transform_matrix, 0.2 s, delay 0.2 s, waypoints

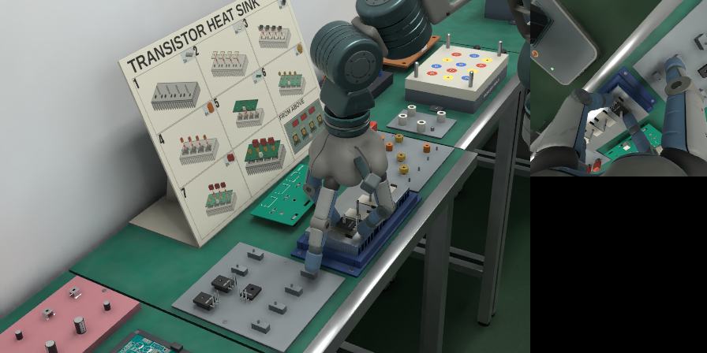R 389 317 56, 4 -8 -100, 99 10 4, 28, tips 0 -24 157, 103 0 153, 0 23 158, -103 0 154. Camera -91 1048 659, 56 -65 -51, -78 -62 -6
matrix: -0.094 0.995 0.044 0.389 0.992 0.097 -0.077 0.317 -0.081 0.036 -0.996 0.056; gripper: 0.028; thumb: 0.000 -0.024 0.157; index: 0.103 0.000 0.153; middle: 0.000 0.023 0.158; ring: -0.103 0.000 0.154

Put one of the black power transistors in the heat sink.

matrix: -0.094 0.995 0.044 0.389 0.992 0.097 -0.076 0.317 -0.080 0.036 -0.996 0.055; gripper: 0.013; thumb: 0.000 -0.019 0.156; index: 0.104 0.000 0.153; middle: 0.000 0.017 0.155
